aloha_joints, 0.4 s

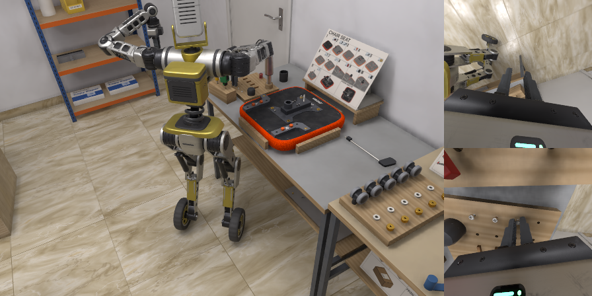R joints 81 13 -106 71 -93 71 84, 498 -51 41, 0 -1 -100, 42 91 0, 10. L joints 98 78 -68 121 108 -115 -33, 317 332 332, 0 0 -100, 98 18 0, 26. Torso joints 393. Base. Camera -1406 -651 1127, 73 28 -62, 30 -95 -7
[1.709, 1.365, -1.181, 2.117, 1.886, -1.998, -0.568, 0.23, 1.416, 0.232, -1.843, 1.231, -1.620, 1.235, 1.459, 0.09, 0.393, 0.000, 0.000, 0.000]

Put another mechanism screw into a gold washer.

[1.711, 1.364, -1.179, 2.116, 1.888, -2.001, -0.567, 0.23, 1.451, 0.248, -1.844, 1.267, -1.600, 1.251, 1.476, 0.00, 0.392, 0.000, 0.000, 0.000]
